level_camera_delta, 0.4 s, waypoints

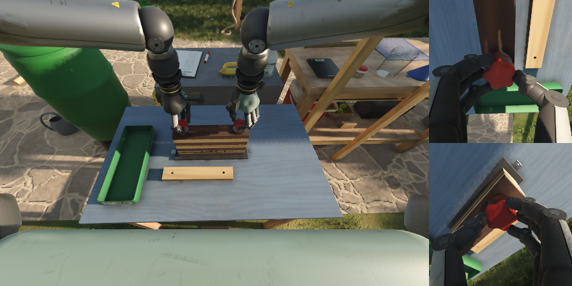R 95 445 393, 0 100 0, 75 0 -66, 37, tips 0 -26 144, 23 15 144, 0 29 147, -23 16 144. L -125 444 385, 0 100 0, -11 0 -99, 37, tips 0 25 144, 23 -17 144, 0 -30 147, -23 -16 144. Base. Head 0 56. Camera 657, 0 83 56, 100 0 0

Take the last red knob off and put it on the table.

R498499498501404500485t500530487i500490496m500476493r500491497 L500500500500500500485t500473490i500510497m500529490r500509496 B500500500
